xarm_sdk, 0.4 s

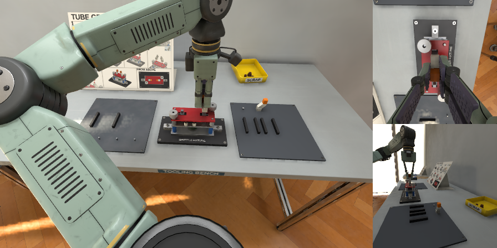R 635 -43 996, 0 -2 -100, -100 4 0, 13. Base. Camera 236 1 1320, 68 1 -73, 1 -100 0
arm.set_servo_cartesian([634.8, -43.1, 995.5, 180.0, -1.4, -92.2])
arm.set_gripper_position(91)
base.move(0.0, 0.0, 0.0)

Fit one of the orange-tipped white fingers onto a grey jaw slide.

arm.set_servo_cartesian([634.8, -42.9, 988.2, 180.0, -1.6, -92.0])
arm.set_gripper_position(0)
